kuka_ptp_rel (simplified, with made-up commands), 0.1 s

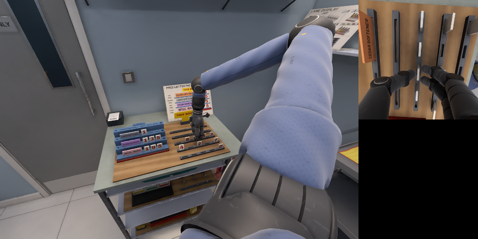R joints 1 113 -27 117 -58 9 -32, 468 -707 913, 0 -1 -100, -83 56 -1, 12, tips 0 -18 176, 15 17 178, -15 17 178. Torso joints 681. Base. Head -51 33. Camera 109 -79 1516, 52 -65 -56, -78 -62 0

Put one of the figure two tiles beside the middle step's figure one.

GRIP(9.2)
SET_thumb({thumb_x 0.0, thumb_y 1.3, thumb_z -1.0})
SET_index({index_x 0.0, index_y -1.1, index_z -1.0})
SET_middle({middle_x 0.0, middle_y -1.1, middle_z -1.0})
